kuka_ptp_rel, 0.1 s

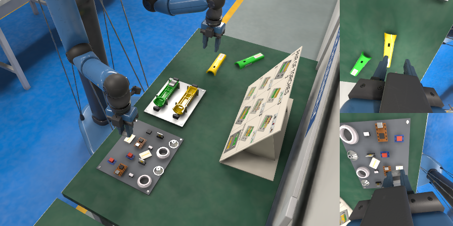R joints 21 4 106 0 -110 56, 430 -353 86, 0 0 -100, -98 -22 0, 23. L joints 1 5 108 0 -113 -86, 455 223 101, 0 0 -100, -100 -9 0, 46. Torso joints 717. Base. Camera 943 -802 940, -38 54 -75, 83 56 -2

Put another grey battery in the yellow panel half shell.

R: PTP_REL {A1 -3.58, A2 -0.31, A3 0.32, A4 0.28, A5 0.28, A6 4.11}
R: GRIP(14.8)
L: PTP_REL {A1 -0.04, A2 -0.02, A3 0.05, A4 -0.01, A5 -0.02, A6 0.03}
